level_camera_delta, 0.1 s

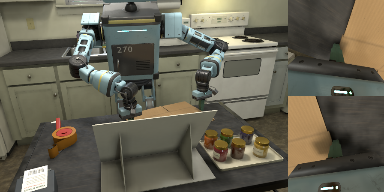R -85 600 997, -1 100 0, -90 -1 -44, 0. L 325 600 1200, 0 100 0, -89 1 -45, 0. Base. Camera 1362, -1 39 92, 100 3 0

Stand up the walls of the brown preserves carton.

R504496502500500499501 L498500499500500501501
